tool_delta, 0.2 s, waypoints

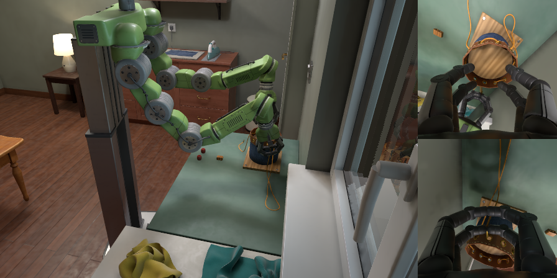R 265 704 1138, 26 95 19, -97 26 1, 0, tips 19 -4 130, 18 5 131, -18 6 130, -18 -9 130. L 255 639 1296, 0 97 -23, 97 6 22, 55, tips 19 40 147, 18 -31 147, -18 -28 147, -18 29 147. Base. Camera 1638, 0 49 87, 100 0 0

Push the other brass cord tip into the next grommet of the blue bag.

R496501507t500518485i500472476m500474478r500527478 L469499519500496521478t500488500i500513500m500512500r500487500 B500500500
